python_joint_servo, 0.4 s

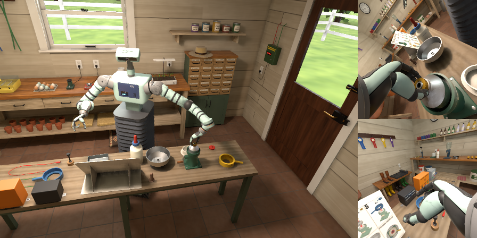R joints 22 42 -21 127 37 -95 140, 499 -214 340, 59 50 -63, 65 -76 1, 37, tips 13 5 105, 13 73 106, 5 37 62. L joints -3 66 20 60 135 -111 -54, 294 623 222, 0 0 -100, -58 82 0, 28, tips 15 -19 104, 18 -59 105, 3 -60 105. Torso joints 364. Base. Camera 1594 705 1274, -83 -14 -54, -20 98 5
right.servo_j([0.382, 0.733, -0.372, 2.225, 0.646, -1.656, 2.440])
right.gripper.move(0.037)
right.move_thumb(0.013, 0.005, 0.105)
right.move_index(0.013, 0.073, 0.106)
right.move_middle(0.005, 0.037, 0.062)
left.servo_j([-0.051, 1.159, 0.343, 1.049, 2.359, -1.930, -0.951])
left.gripper.move(0.028)
left.move_thumb(0.015, -0.019, 0.104)
left.move_index(0.018, -0.059, 0.105)
left.move_middle(0.003, -0.060, 0.105)
torso.move(0.364)
base.move(0.000, 0.000, 0.000)

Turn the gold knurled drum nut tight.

right.servo_j([0.382, 0.732, -0.373, 2.225, 0.646, -1.658, 2.441])
right.move_thumb(0.013, 0.006, 0.105)
left.servo_j([0.093, 1.179, 0.237, 0.901, 2.453, -2.155, -1.068])
left.gripper.move(0.013)
left.move_thumb(0.010, -0.039, 0.098)
left.move_index(0.017, -0.045, 0.101)
left.move_middle(0.004, -0.052, 0.103)
